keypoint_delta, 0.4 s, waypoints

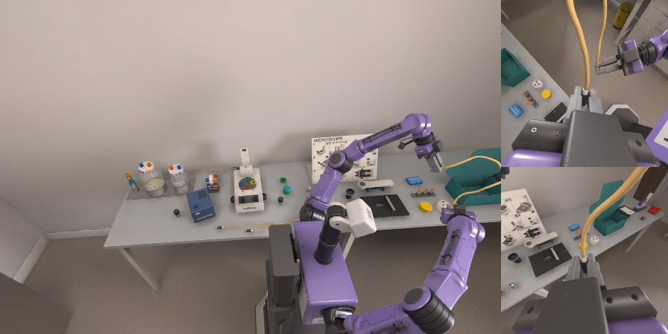R 771 842 595, 47 48 74, 88 -20 -43, 14. L 725 720 716, 47 74 -48, -76 6 -65, 14. Base. Camera 1185, -4 68 73, 100 6 0

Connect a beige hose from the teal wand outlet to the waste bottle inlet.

R499499500513498493488504505 L499499500511499509489501490 B383501495
